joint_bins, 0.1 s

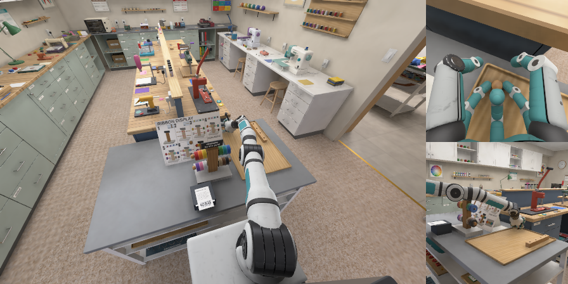R joints 21 91 20 46 44 72, 919 -191 26, 64 29 -71, -29 -77 -57, 46, tips 0 -53 147, 50 -17 147, 11 16 149, 13 -17 94, -19 -6 149. Torso joints 675. Base. Camera 22 163 844, 67 -20 -71, -28 -96 0

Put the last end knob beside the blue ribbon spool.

128 121 137 129 127 126 72 128 128 128 128 128 128 128 128 128 128 128 128 128 128 128 128 128 128 128
